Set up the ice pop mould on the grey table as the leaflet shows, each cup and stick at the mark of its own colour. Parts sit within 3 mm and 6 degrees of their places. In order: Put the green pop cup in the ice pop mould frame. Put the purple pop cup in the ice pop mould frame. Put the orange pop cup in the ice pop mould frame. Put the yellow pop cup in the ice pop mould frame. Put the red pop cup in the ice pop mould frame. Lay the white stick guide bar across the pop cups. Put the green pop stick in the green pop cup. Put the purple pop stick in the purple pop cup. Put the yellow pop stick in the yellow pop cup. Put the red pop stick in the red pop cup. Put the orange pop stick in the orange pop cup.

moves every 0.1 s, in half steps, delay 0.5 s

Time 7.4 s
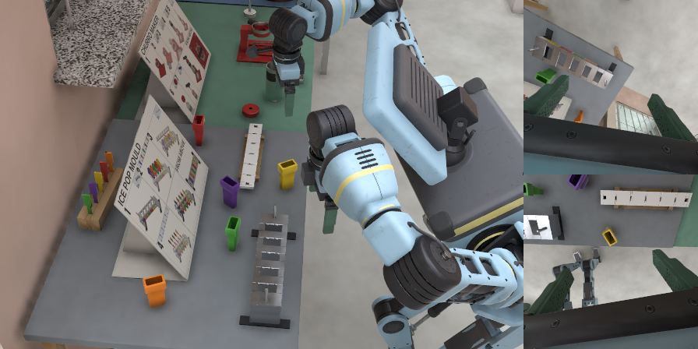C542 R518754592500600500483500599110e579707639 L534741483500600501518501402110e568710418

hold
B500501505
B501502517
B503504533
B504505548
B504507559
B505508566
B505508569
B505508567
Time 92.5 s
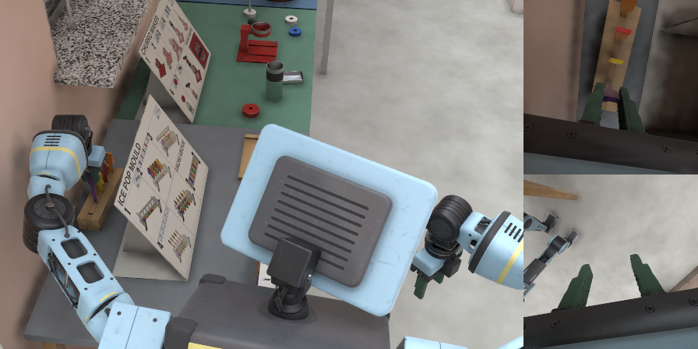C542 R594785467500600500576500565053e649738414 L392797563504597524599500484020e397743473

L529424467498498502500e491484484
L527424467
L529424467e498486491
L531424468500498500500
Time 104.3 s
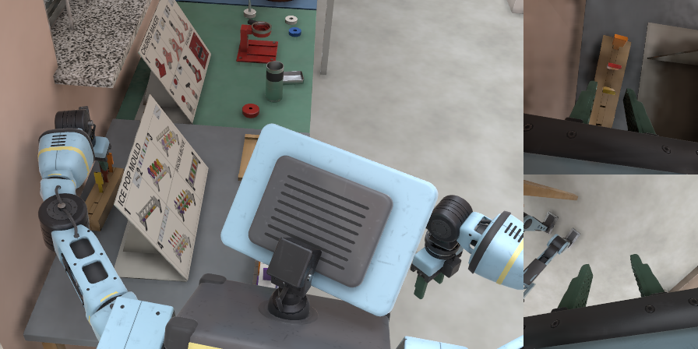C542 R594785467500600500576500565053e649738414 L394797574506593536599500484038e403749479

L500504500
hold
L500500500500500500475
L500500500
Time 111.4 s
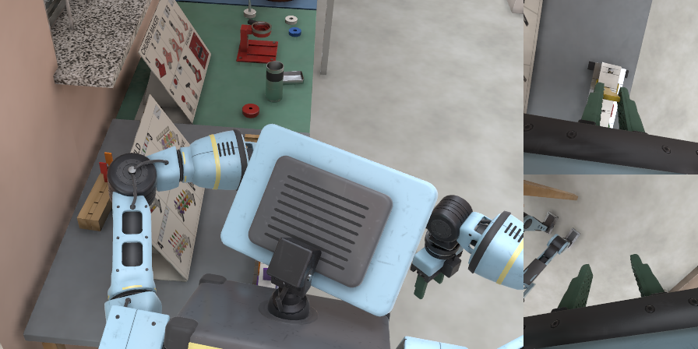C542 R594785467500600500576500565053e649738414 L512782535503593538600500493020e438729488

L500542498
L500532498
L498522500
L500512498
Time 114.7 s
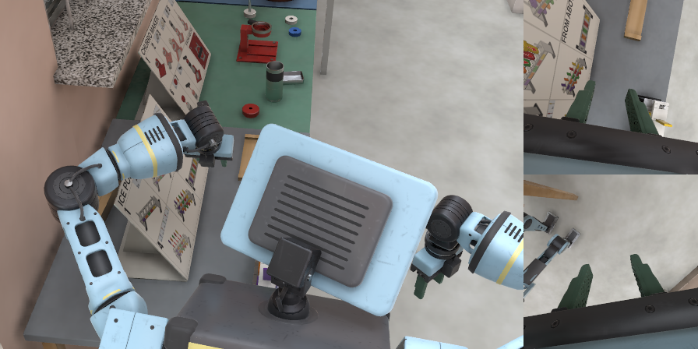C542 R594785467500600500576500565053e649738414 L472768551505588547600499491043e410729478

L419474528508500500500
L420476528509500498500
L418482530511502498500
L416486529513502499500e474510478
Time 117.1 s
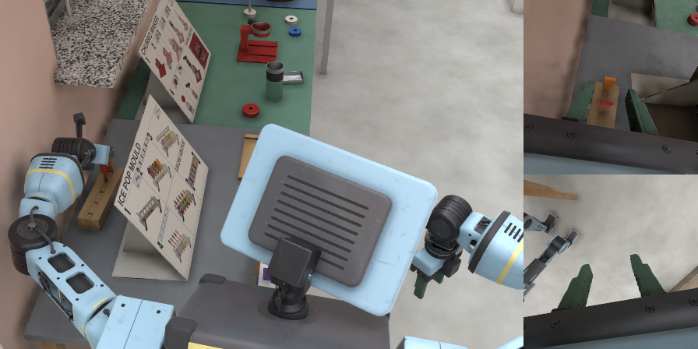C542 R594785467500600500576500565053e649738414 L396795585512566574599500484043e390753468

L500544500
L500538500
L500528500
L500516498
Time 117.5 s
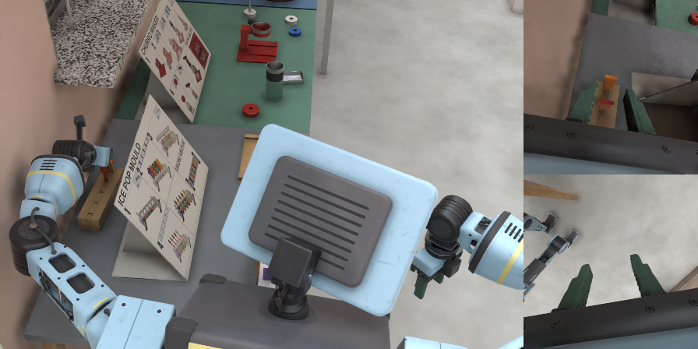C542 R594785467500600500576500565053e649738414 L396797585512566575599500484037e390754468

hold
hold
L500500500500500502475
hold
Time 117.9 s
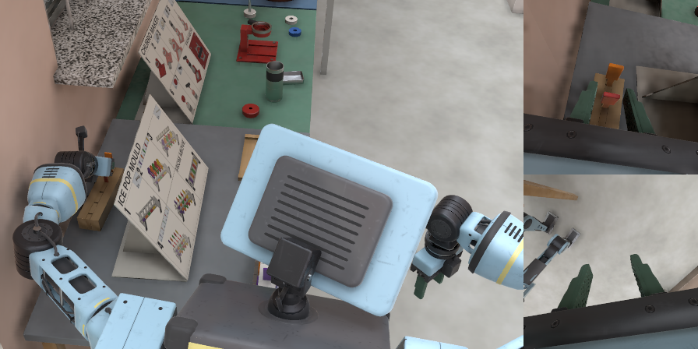C542 R594785467500600500576500565053e649738414 L395805586512566575599500484037e390758468

hold
hold
hold
hold
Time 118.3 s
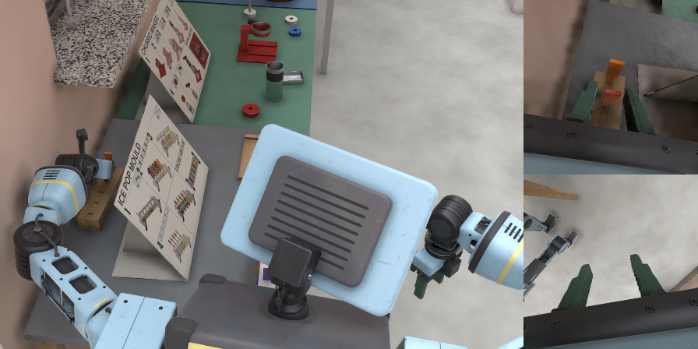C542 R594785467500600500576500565053e649738414 L395807585512566575599500484037e390759468

L500480500
L500460500500500500490
L500444500
L500438500
L505440497
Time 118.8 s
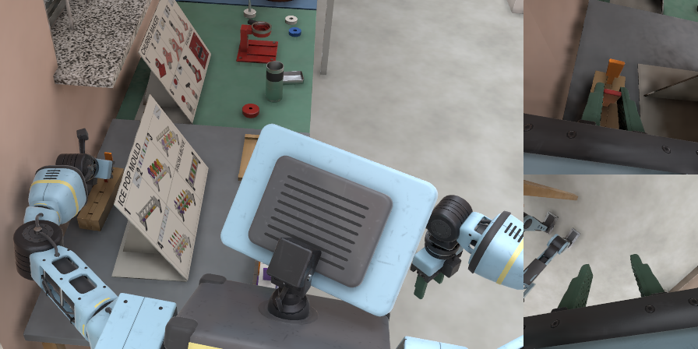C542 R594785467500600500576500565053e649738414 L396807585512566574599500484020e390759468

L510444490
L520434484
Re500500500 L525422479e486464481
L527418477500498502500
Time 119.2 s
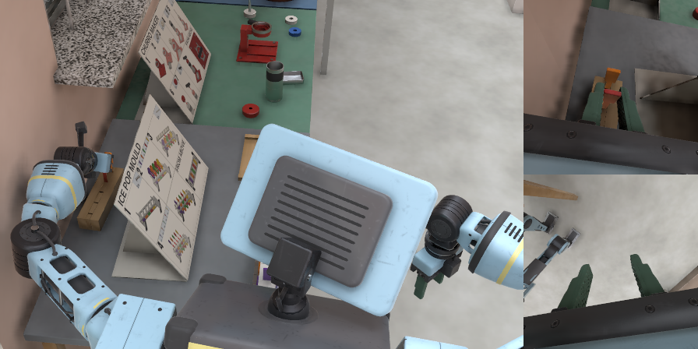C542 R594785467500600500576500565053e649738414 L396799585512566574599500484020e390756468

L528418475
L528418475
L528418475502500500500
L530418476502498502500
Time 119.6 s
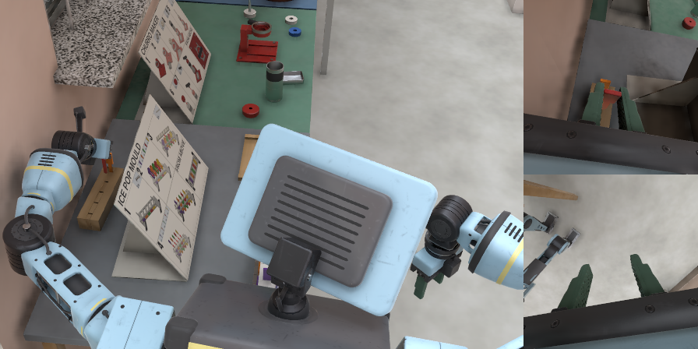C542 R594785467500600500576500565053e649738414 L398786583512566575599500484020e388751466

L532420474
L536422475
L538424473e508466500
L545428471500498500500
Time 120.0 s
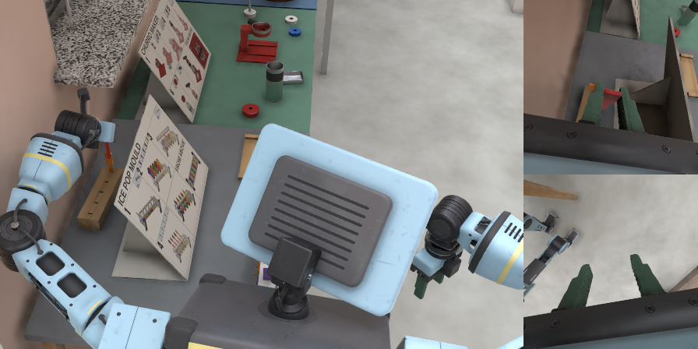C542 R594785467500600500576500565053e649738414 L404768578510566575599501485020e386744462

L552434468e511480506
L562452466
L571472464500498500500
L577492463
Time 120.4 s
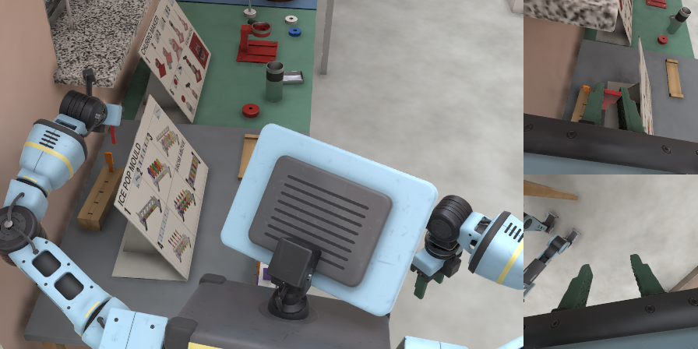C542 R594785467500600500576500565053e649738414 L411750572509565575599502486020e386739461

L580508462e508506512
L580522462e506512511
L577530463e508502510
L577534465
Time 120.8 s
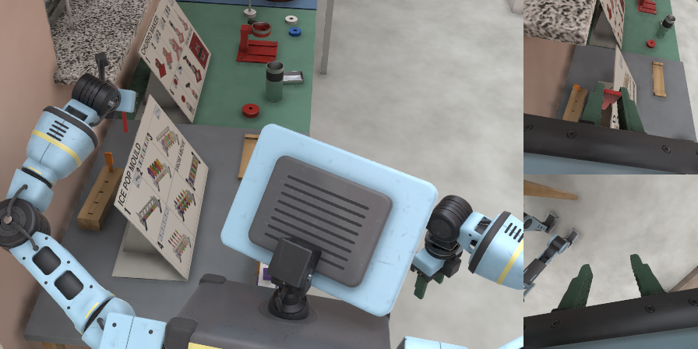C542 R594785467500600500576500565053e649738414 L422737565508565575599502487020e388734461

L575534465
L575538465
L573540466498500498500
L574542467
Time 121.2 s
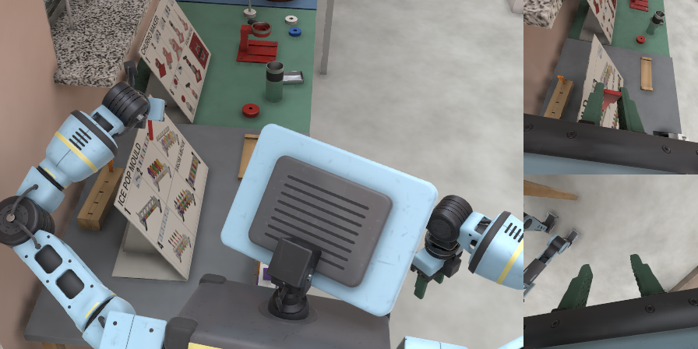C542 R594785467500600500576500565053e649738414 L439737557507565576599503488020e389734463

L573540464500498500500e530492525
L573540464500498500500e533488525
L573542466
L573544466
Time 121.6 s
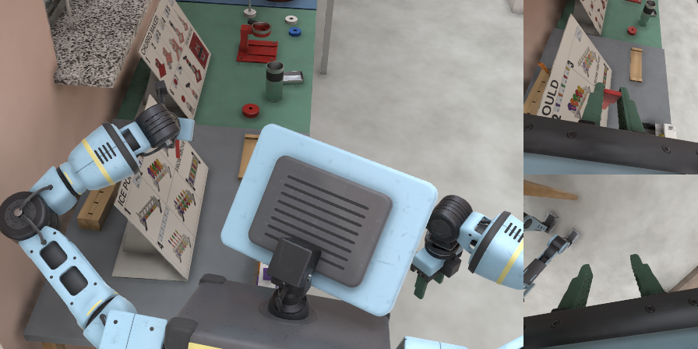C542 R594785467500600500576500565053e649738414 L455745549507565576599503488020e392734466

L573542466498498498500
L573542466e556498534
L573542466e558498533
L573542466500498500500e562500534
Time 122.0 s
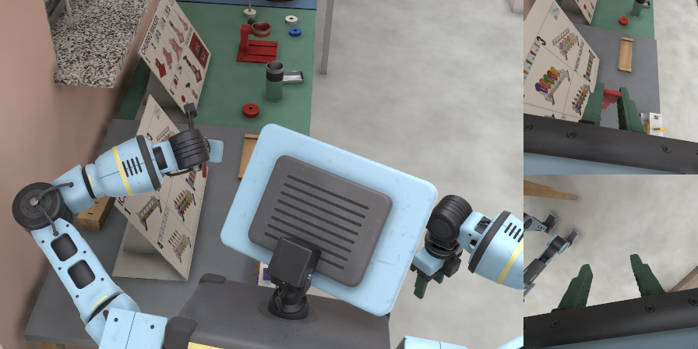C542 R594785467500600500576500565053e649738414 L471754542507565576599502490020e398733471

L570542468e567504532
L570542468e570504529
L566542469500498498500e570506525
L552528476
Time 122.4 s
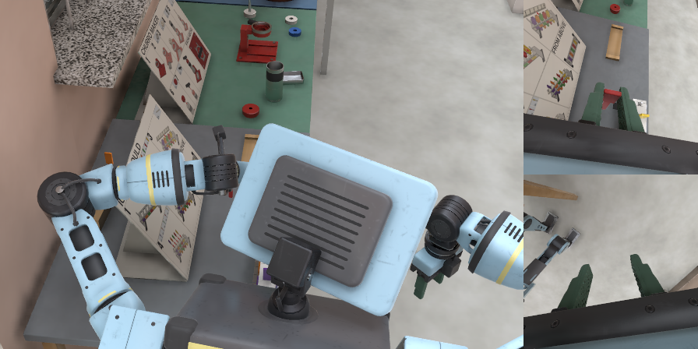C542 R594785467500600500576500565053e649738414 L487763535506565575600501491020e409733479

L534516485
L516510491
L505506497
hold
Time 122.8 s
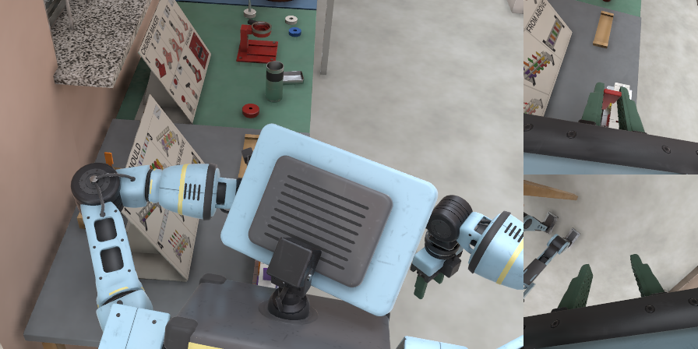C542 R594785467500600500576500565053e649738414 L503772528505565575600501492020e423734486

L500502500
hold
hold
hold
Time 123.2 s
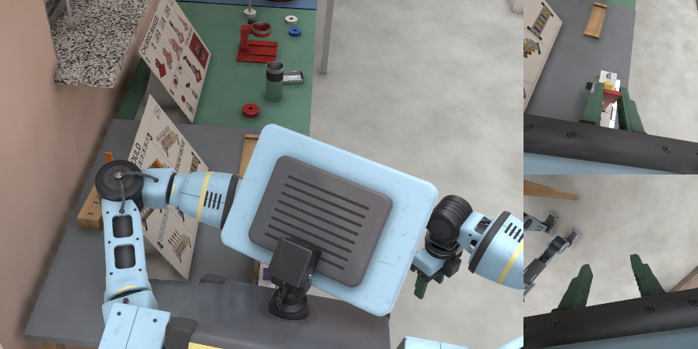C542 R594785467500600500576500565053e649738414 L511777524505565576600500493020e432735489

L500504500
L500508500
L498512500
L498512500
L500512500
L500512500
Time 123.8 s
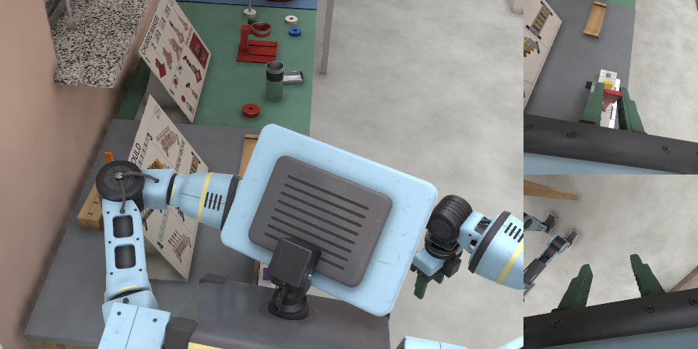C542 R594785467500600500576500565053e649738414 L511777524505565576600500493020e432735489

L500510500
L500506500
L500504500
hold
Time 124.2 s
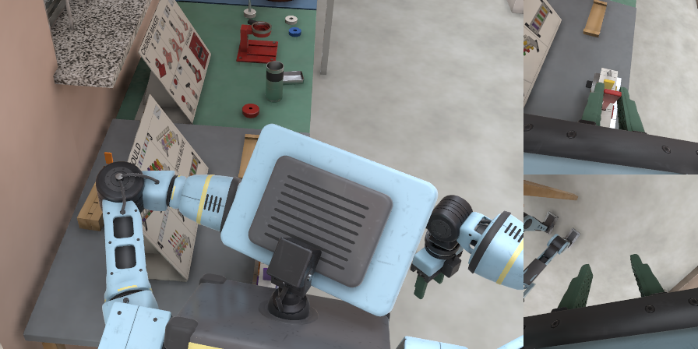C542 R594785467500600500576500565053e649738414 L511779524505565576600500493020e432736489

hold
hold
L500514500
L500528500
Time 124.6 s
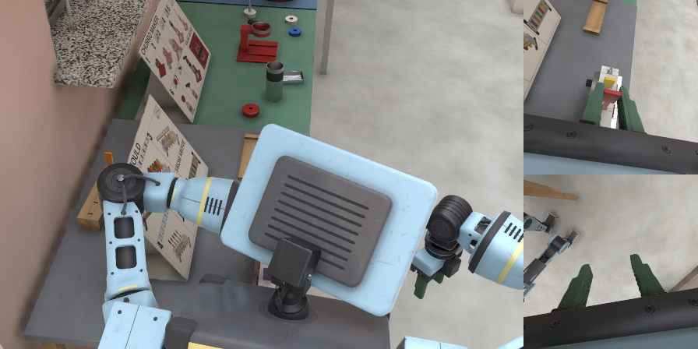C542 R594785467500600500576500565053e649738414 L511782524505565576600500493020e432737489

L500542500
L500548500e505522505
L500546500e503520505
L500542500e503518505
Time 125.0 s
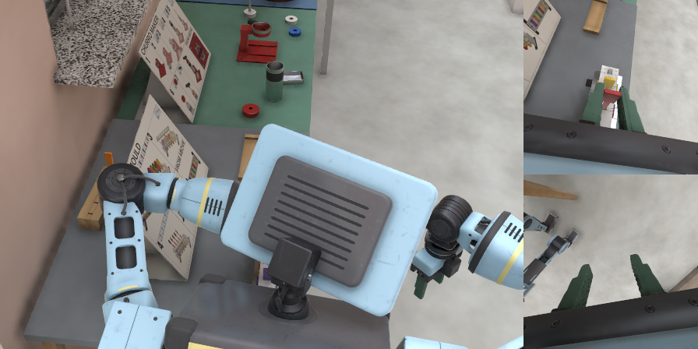C542 R594785467500600500576500565053e649738414 L511782524505565576600500493020e432737489

L500532498
L500522498
L500510498
L500504498498500500500
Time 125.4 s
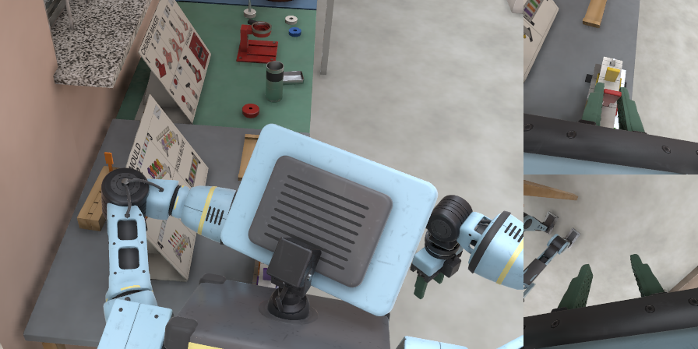C542 R594785467500600500576500565053e649738414 L511790524505565576600500493020e433742490

hold
hold
L500500498500500500513
hold
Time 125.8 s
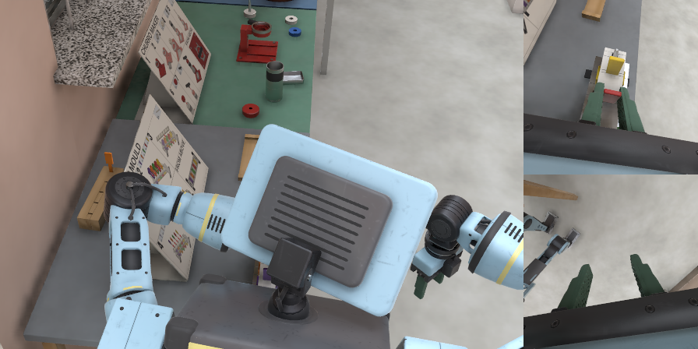C542 R594785467500600500576500565053e649738414 L511797524505565576600500493020e434745491

hold
hold
hold
hold
L498480502
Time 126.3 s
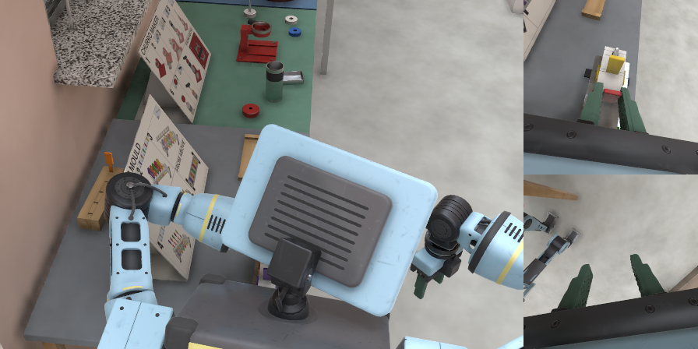C542 R594785467500600500576500565053e649738414 L511798524505565576600500493030e434746491

L498462502
L498458500
L495464503500500500510
L477466513
L454464523e448480483
L438462530e436480476
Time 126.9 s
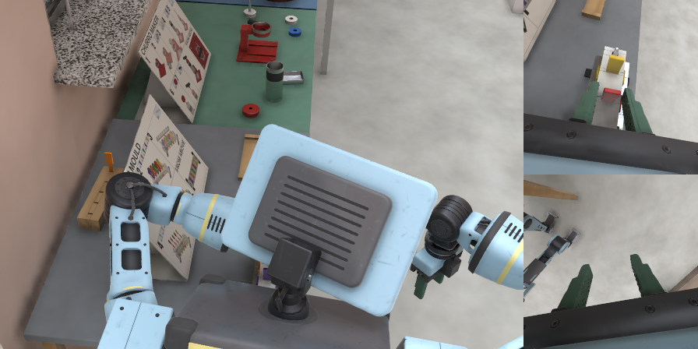C542 R594785467500600500576500565053e649738414 L511796524505565576600500493033e433745491

L431460535e430484471
L429464534e429492469
L429458536e434490466
L429460536
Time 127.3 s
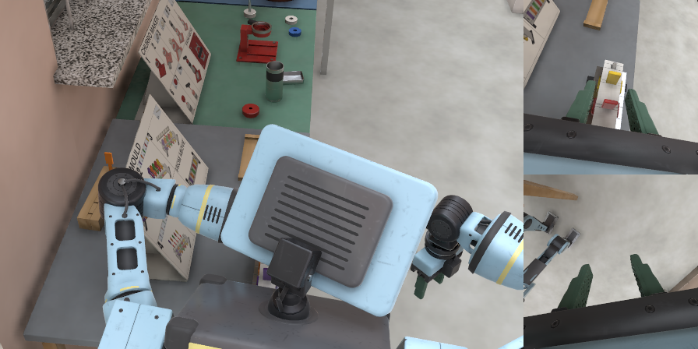C542 R594785467500600500576500565053e649738414 L509788525505565576600500493043e430741490

L429462536
L429462536
L429462536
L429464536
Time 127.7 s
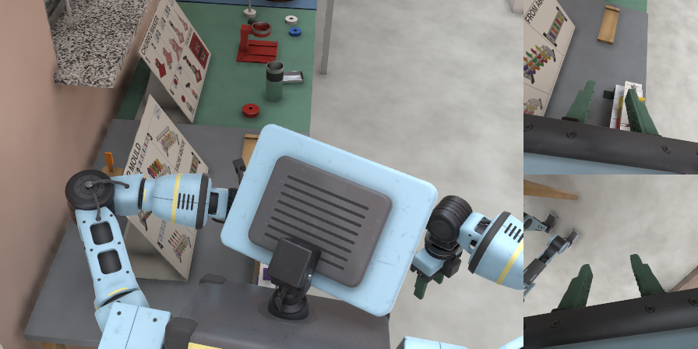C542 R594785467500600500576500565053e649738414 L496780531505565576600500493043e415738484

L427466536e464498468
L427468536e466498468
L427468536e469502471
L425470535e473506474
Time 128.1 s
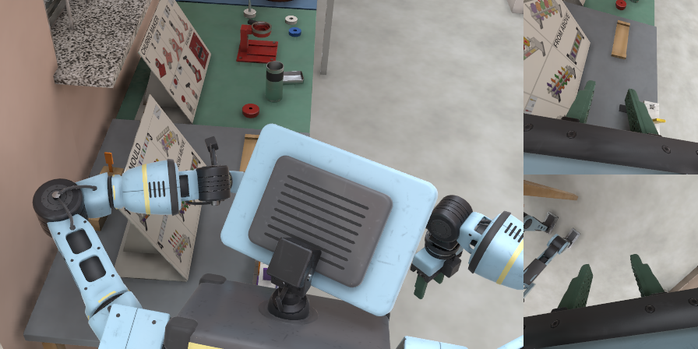C542 R594785467500600500576500565053e649738414 L479771540506565576600500493043e402737476

L425472535e475504474
L423476537
L423478537
L423480537
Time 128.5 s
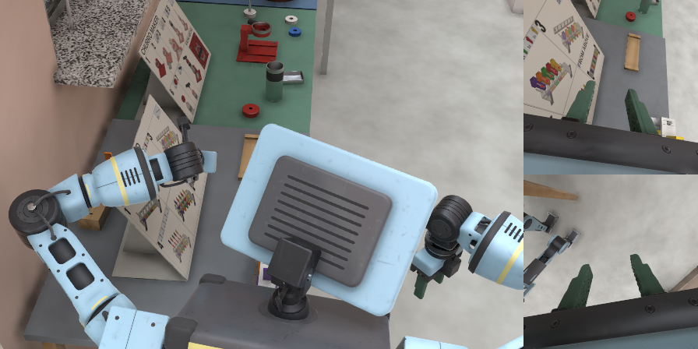C542 R594785467500600500576500565053e649738414 L463763547506565576600500493043e394738469

L423482537500500502500
L422490539
L420498538
L422508539502502500500e492504490
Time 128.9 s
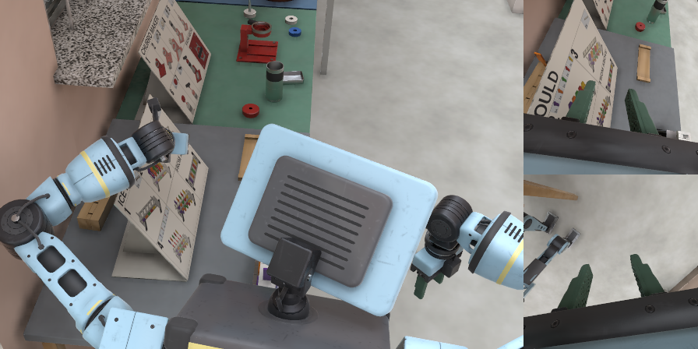C542 R594785467500600500576500565053e649738414 L447757555506565576600499493043e388739463

L426518540
L433534539
L441550539502502502500
L451562537
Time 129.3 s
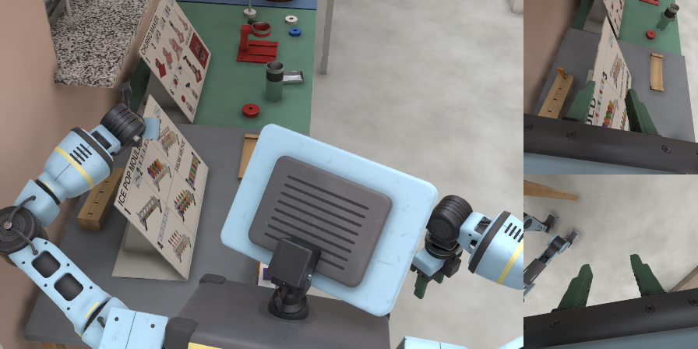C542 R594785467500600500576500565053e649738414 L432754562506565575600500492043e386740461

L462570533500502500500
L468574534500504500500
L471572539500504500500
L474570544500504500500
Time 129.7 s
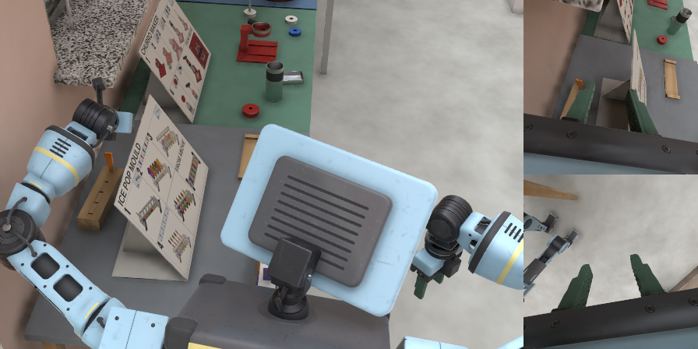C542 R594785467500600500576500565053e649738414 L414758572507565576600500491043e385742460

L476570546500504500500
L479568549500504500500
L481562549498504500500
L487546540
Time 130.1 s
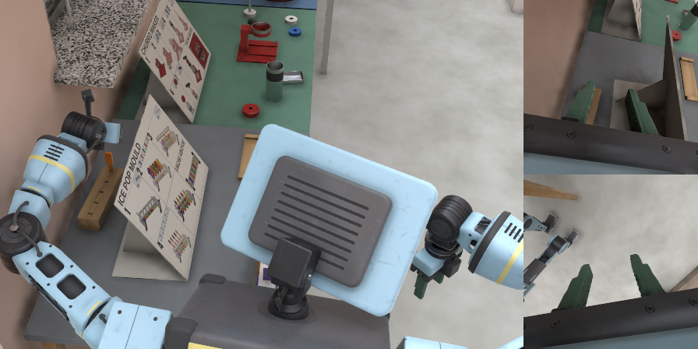C542 R594785467500600500576500565053e649738414 L404773579508565576599501489043e386747463

L492530527
L497512514
L499502504500500500500
hold
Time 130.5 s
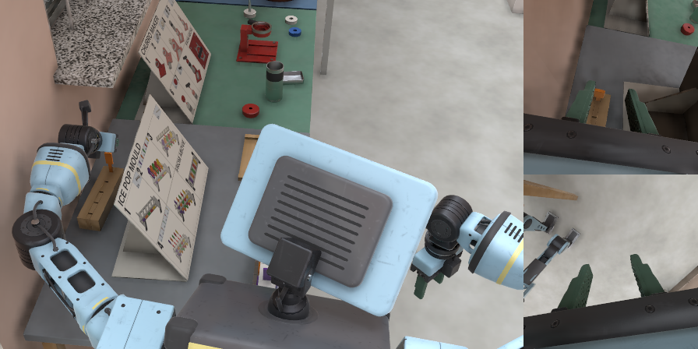C542 R594785467500600500576500565053e649738414 L399788589511565575599500485043e393753471

L500500500
L500504500500500500494
L500516500
L500530500
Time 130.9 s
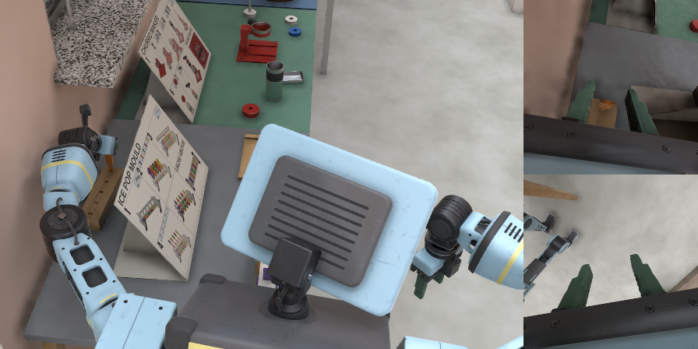C542 R594785467500600500576500565053e649738414 L397795596512566574599500484043e403757479

L500542500
L502544500
L502538500
L500528500
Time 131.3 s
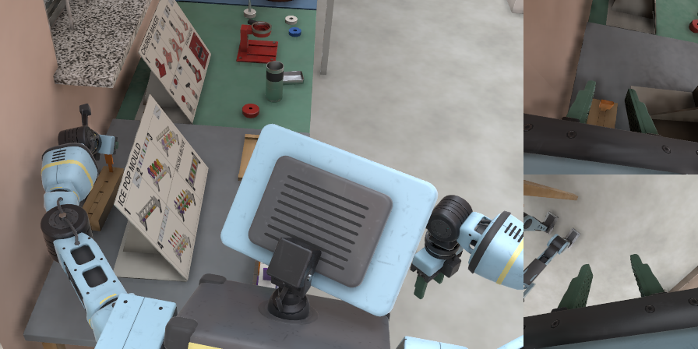C542 R594785467500600500576500565053e649738414 L397795596512566574599500484037e403758479

L498516500
hold
hold
L500500500500498500475
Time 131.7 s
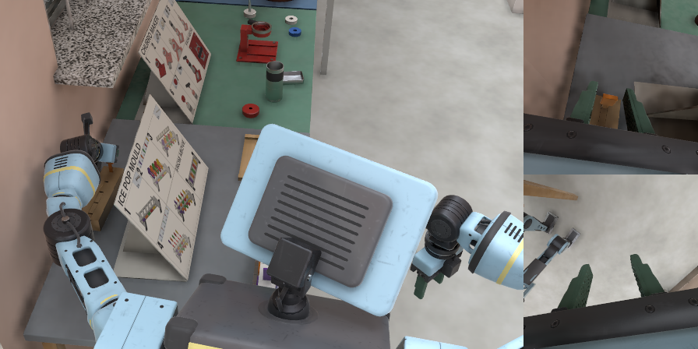C542 R594785467500600500576500565053e649738414 L397803596512566574599500484037e404761479

hold
L500500500500500500500
hold
hold
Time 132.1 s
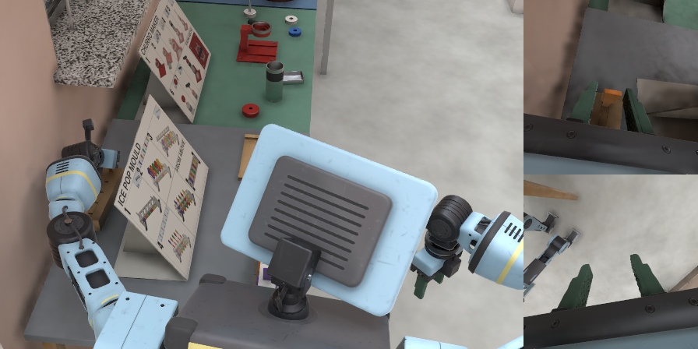C542 R594785467500600500576500565053e649738414 L397807596512566574599500484037e404763479

hold
L500482500
L500460500
L500444500
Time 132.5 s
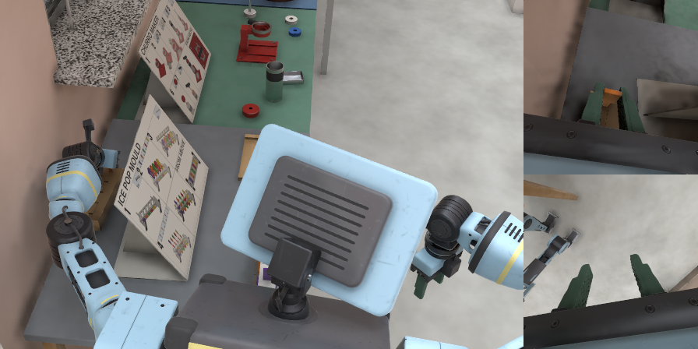C542 R594785467500600500576500565053e649738414 L397807596511566575599500485020e404763479

L500438498
L504444493
L504452482e470466477
L509448465502500500500e448466456
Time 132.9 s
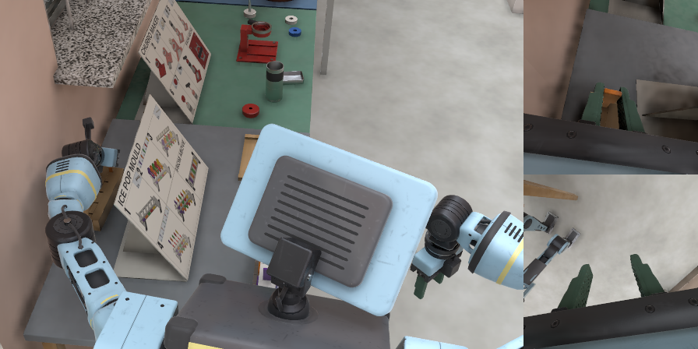C542 R594785467500600500576500565053e649738414 L397805596511566575599500485020e404763479

L513438450502498500500e438466446
L517432446e448468448
L521428451500500500500
L523426458
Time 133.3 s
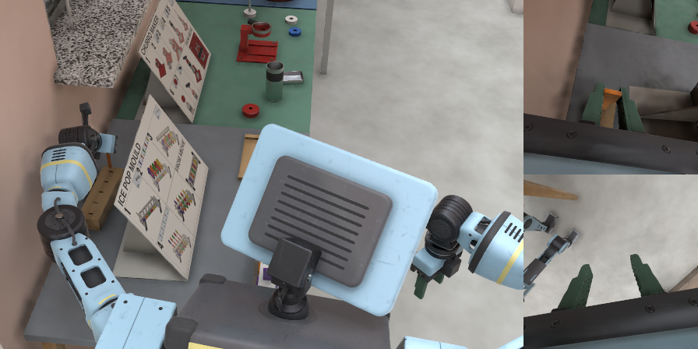C542 R594785467500600500576500565053e649738414 L398792595511566574599500485020e401757478

L522426462
L524422464500498502500
L523420466
L525420468
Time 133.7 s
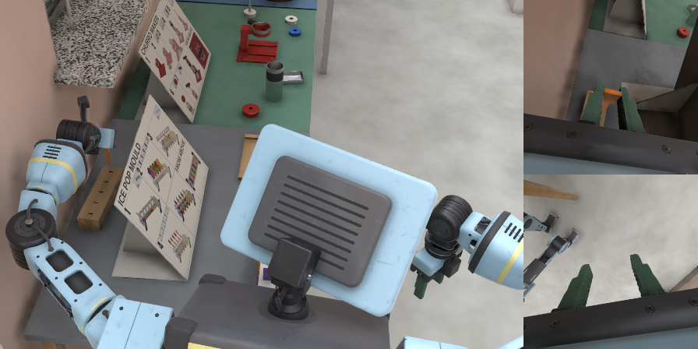C542 R594785467500600500576500565053e649738414 L401779585510565576599501486020e390749468

L525422468
L529424467
L536428465e503470495
L546438459e502470492
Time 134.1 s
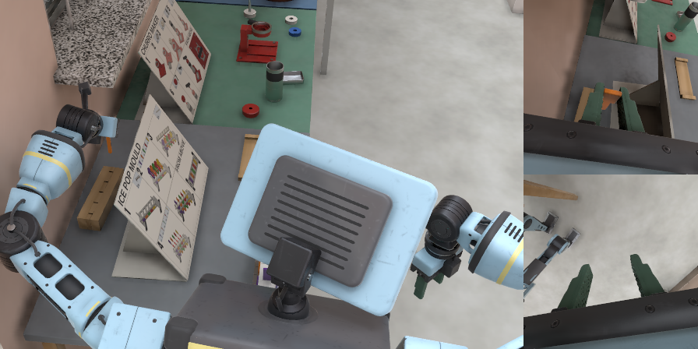C542 R594785467500600500576500565053e649738414 L406762576509565576599502487020e385745462

L553450454e501484496
L560464449500498500500e500498500
L566480449e500500500
L568492447e500494498
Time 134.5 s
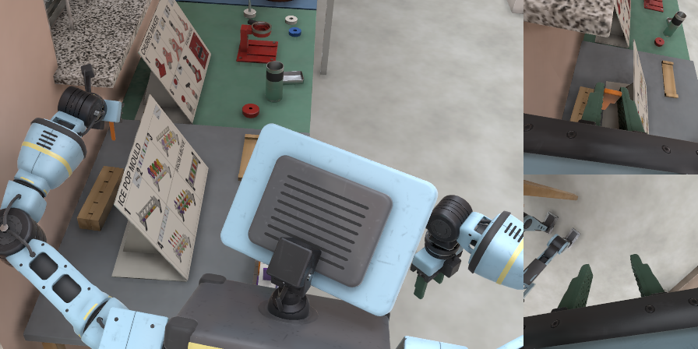C542 R594785467500600500576500565053e649738414 L412745569509565576599502487020e385740460

L570500447e500494498
L570508447
L570518449
L570526451498500500500e508504512
